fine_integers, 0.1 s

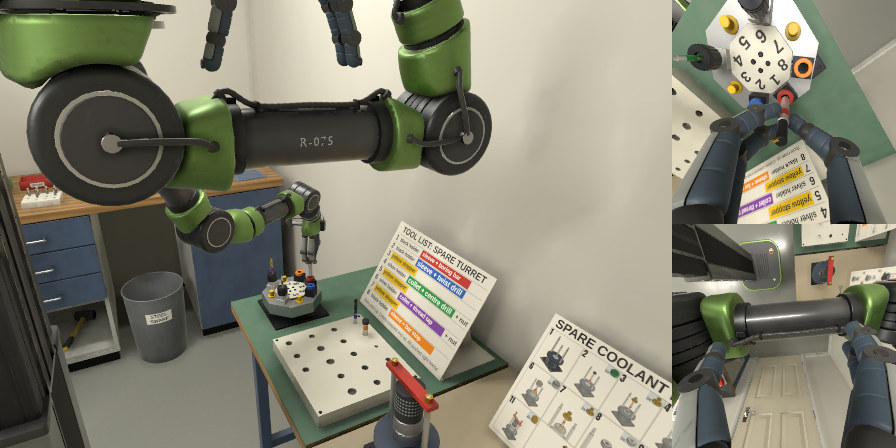R 258 -222 1616, 0 0 -100, 100 0 0, 126, tips 0 -75 146, 12 74 147, -12 74 147. L 587 501 969, -5 -3 -100, 70 71 -5, 2, tips 0 11 145, 12 -11 147, -12 -5 145. Base. Camera 85 -691 1639, 41 82 -39, 90 -44 0
25778,-22180,161574,-22209,-22209,37,12610,0,-7486,14559,1152,7365,14673,-1151,7365,14673,58668,50133,96854,-11790,-28775,696,152,0,1087,14511,1152,-1096,14712,-1152,-454,14518,0,0,0

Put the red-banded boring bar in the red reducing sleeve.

25770,-22199,161573,-22211,-22210,14,12610,0,-7483,14560,1152,7360,14675,-1152,7361,14675,58600,50120,96382,-11735,-28652,448,0,0,682,14365,1152,-414,14428,-1152,-464,14477,-15,11,3
